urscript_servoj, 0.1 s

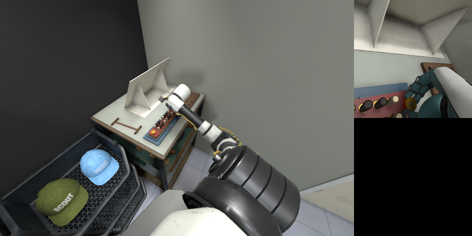R joints 13 43 103 24 -79 33, 493 -482 68, 0 0 -100, 90 -44 1, 16, tips 15 32 124, 25 63 126, 6 63 126, -9 41 57, -21 41 52. Torso joints 378. Base. Head -46 45. Camera 64 -72 603, 48 -50 -72, -72 -70 1
servoj([0.2275, 0.7446, 1.7905, 0.4176, -1.3867, 0.5743])
rq_move(214)
set_thumb([0.015, 0.032, 0.124])
set_index([0.025, 0.063, 0.126])
set_middle([0.006, 0.063, 0.126])
set_ring([-0.009, 0.041, 0.057])
set_little([-0.021, 0.041, 0.052])
set_torso([0.378])
set_base([0.000, 0.000, 0.0000])
set_head([-0.7995, 0.7793])

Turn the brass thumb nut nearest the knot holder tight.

servoj([0.1884, 0.8936, 1.7633, 0.7649, -1.2256, 0.2338])
rq_move(204)
set_thumb([0.014, 0.029, 0.124])
set_index([0.025, 0.066, 0.126])
set_middle([0.007, 0.066, 0.126])
set_ring([-0.010, 0.041, 0.057])
set_base([0.000, 0.000, 0.0002])
